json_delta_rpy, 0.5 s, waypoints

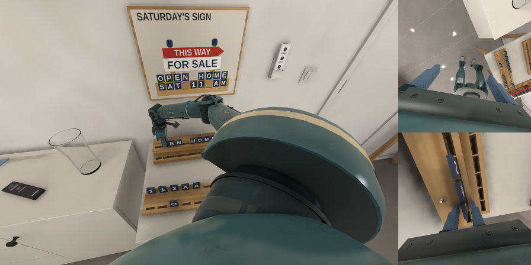R 539 -444 97, -1 -1 -100, -67 75 -1, 25. L 384 163 541, 0 0 -100, 0 -100 0, 110. Base. Head -58 40. Camera 75 -72 648, 41 -65 -64, -85 -53 0

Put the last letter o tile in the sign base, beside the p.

{"right": {"position": {"x": -0.1, "y": 0.1, "z": 14.2}, "grip": 0.24}, "left": {"position": {"x": -0.2, "y": 0.0, "z": 0.2}}, "base": {"forward": -0.3, "left": 0.0, "turn_left": 0.0}, "head": {"pan": 0.1, "tilt": 0.0}}
